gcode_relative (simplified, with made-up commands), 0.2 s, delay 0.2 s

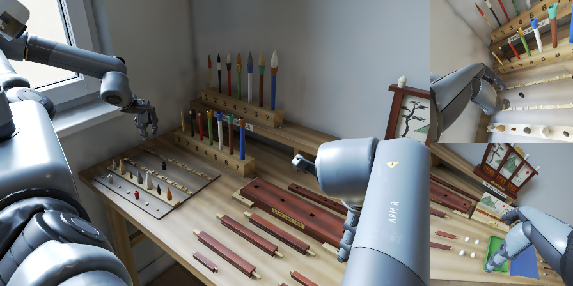R 538 -279 263, 0 0 -100, 100 0 0, 96, tips 17 -13 122, 29 106 123, 6 107 125, -18 107 121. L 412 472 177, 3 -1 -100, -73 -68 -1, 13, tips 17 -26 124, 25 -67 125, 6 -44 75, -13 -40 67. Base. Camera 113 -542 711, 41 77 -49, 87 -49 -5

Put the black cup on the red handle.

T2 G91 G1 X0.0 Y0.0 Z0.0 A0.0 B0.0 C0.0 S59.8
T2 M100 (thumb) 0.0 25.7 -0.8
T2 M100 (index) 2.1 -26.3 -0.7
T2 M100 (middle) 0.0 -26.9 38.9
